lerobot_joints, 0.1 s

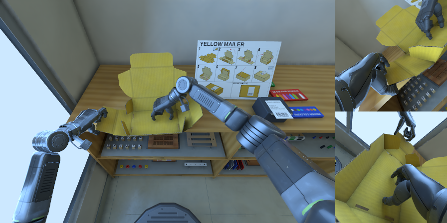R joints 62 11 -63 61 85 -69 -56, 524 29 17, 1 1 -100, -5 100 1, 46, tips 13 3 124, 14 85 126, 6 44 72, -10 41 64, -21 40 58. L joints -1 25 10 115 46 -53 -19, 474 292 47, 42 -14 -89, -85 29 -45, 28, tips 16 -17 106, 16 -76 108, 6 -44 75, -10 -40 66, -22 -40 59. Torso joints 303. Base. Head 0 47. Camera 85 1 571, 66 0 -75, 0 -100 0
{"right_j1.pos": 62.4, "right_j2.pos": 11.1, "right_j3.pos": -62.9, "right_j4.pos": 60.7, "right_j5.pos": 85.4, "right_j6.pos": -68.7, "right_j7.pos": -56.4, "right_grip.pos": 48, "right_thumb_x.pos": 13.4, "right_thumb_y.pos": 3.1, "right_thumb_z.pos": 123.8, "right_index_x.pos": 14.4, "right_index_y.pos": 85.0, "right_index_z.pos": 125.7, "right_middle_x.pos": 5.9, "right_middle_y.pos": 43.7, "right_middle_z.pos": 72.3, "right_ring_x.pos": -10.3, "right_ring_y.pos": 40.8, "right_ring_z.pos": 64.3, "right_little_x.pos": -21.1, "right_little_y.pos": 39.6, "right_little_z.pos": 58.0, "left_j1.pos": -0.6, "left_j2.pos": 25.3, "left_j3.pos": 10.0, "left_j4.pos": 115.1, "left_j5.pos": 46.3, "left_j6.pos": -53.2, "left_j7.pos": -18.6, "left_grip.pos": 29, "left_thumb_x.pos": 16.2, "left_thumb_y.pos": -17.3, "left_thumb_z.pos": 106.4, "left_index_x.pos": 16.1, "left_index_y.pos": -76.2, "left_index_z.pos": 107.6, "left_middle_x.pos": 6.4, "left_middle_y.pos": -43.6, "left_middle_z.pos": 74.6, "left_ring_x.pos": -10.1, "left_ring_y.pos": -40.2, "left_ring_z.pos": 65.8, "left_little_x.pos": -21.6, "left_little_y.pos": -39.5, "left_little_z.pos": 59.2, "t1.pos": 302.6, "forward.pos": 0.0, "left.pos": 0.0, "turn_left.pos": 0.0, "pan.pos": 0.0, "tilt.pos": 47.0}

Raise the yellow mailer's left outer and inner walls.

{"right_j1.pos": 62.0, "right_j2.pos": 10.8, "right_j3.pos": -63.3, "right_j4.pos": 60.1, "right_j5.pos": 85.1, "right_j6.pos": -68.5, "right_j7.pos": -56.6, "right_grip.pos": 49, "right_thumb_x.pos": 15.1, "right_thumb_y.pos": 4.8, "right_thumb_z.pos": 124.1, "right_index_x.pos": 14.9, "right_index_y.pos": 89.3, "right_index_z.pos": 125.5, "right_middle_x.pos": 6.0, "right_middle_y.pos": 43.8, "right_middle_z.pos": 71.8, "right_ring_x.pos": -10.5, "right_ring_y.pos": 40.8, "right_ring_z.pos": 64.4, "right_little_x.pos": -21.0, "right_little_y.pos": 39.5, "right_little_z.pos": 57.3, "left_j1.pos": 5.8, "left_j2.pos": 27.6, "left_j3.pos": 7.0, "left_j4.pos": 117.5, "left_j5.pos": 48.0, "left_j6.pos": -60.3, "left_j7.pos": -15.6, "left_grip.pos": 28, "left_thumb_x.pos": 15.8, "left_thumb_y.pos": -17.2, "left_thumb_z.pos": 106.0, "left_index_x.pos": 15.7, "left_index_y.pos": -76.3, "left_index_z.pos": 107.6, "left_middle_x.pos": 6.4, "left_middle_y.pos": -43.6, "left_middle_z.pos": 74.7, "left_ring_x.pos": -10.2, "left_ring_y.pos": -40.2, "left_ring_z.pos": 65.8, "left_little_x.pos": -21.4, "left_little_y.pos": -39.5, "left_little_z.pos": 59.3, "t1.pos": 302.3, "forward.pos": 0.0, "left.pos": 0.0, "turn_left.pos": 0.0, "pan.pos": 0.0, "tilt.pos": 46.9}
